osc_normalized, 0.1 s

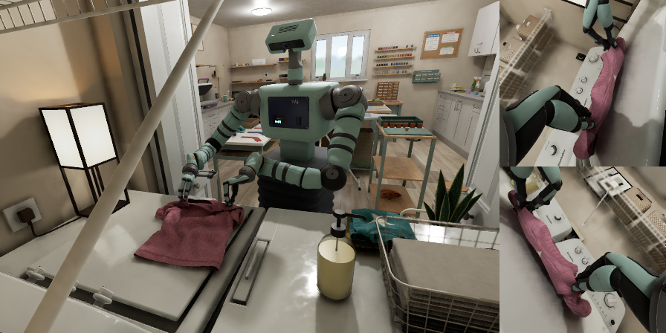R 512 -207 58, 61 21 -77, 61 50 62, 0, tips 15 35 106, 18 45 106, 2 39 105. L 455 -42 56, 60 21 -77, -79 30 -53, 0, tips 13 -31 106, 19 -42 105, 3 -38 105. Base. Camera 1015 464 470, -76 -55 -35, -57 82 -6

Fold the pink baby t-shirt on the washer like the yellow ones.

[-0.018, -0.006, -0.009, 0.000, 0.000, 0.000, 1.00, 0.000, 0.000, 0.000, 0.000, 0.000, 0.000, 0.000, 0.000, 0.000, -0.013, -0.005, -0.008, -0.003, -0.001, 0.019, 1.00, 0.000, 0.000, 0.000, 0.000, 0.000, 0.000, 0.000, 0.000, 0.000, 0.000, 0.000, 0.000]
